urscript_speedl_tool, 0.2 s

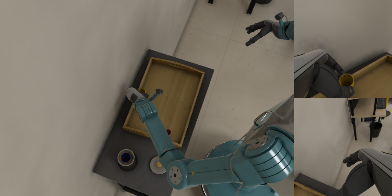R 370 1006 704, -78 62 -7, 26 42 87, 96, tips 15 -12 123, 21 106 124, 4 106 125. L -72 1216 561, 27 83 48, 88 0 -48, 18, tips 15 -23 124, 15 -67 125, 7 -44 70. Base. Camera 1284, -3 92 40, 100 4 0

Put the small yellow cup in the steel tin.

speedl(in_tool([0.000, 0.000, 0.000, 0.00, 0.00, 0.00]), a=5) # right
rq_move(0) # right
set_thumb([0.000, 0.000, 0.000]) # right
set_index([0.000, 0.000, 0.000]) # right
set_middle([0.000, 0.000, 0.000]) # right
speedl(in_tool([0.055, 0.012, -0.132, 0.03, 0.00, -0.04]), a=5) # left
rq_move(247) # left
set_thumb([0.000, 0.000, 0.000]) # left
set_index([0.000, 0.000, 0.000]) # left
set_middle([0.000, 0.000, -0.007]) # left
set_base([0.000, 0.000, 0.00])
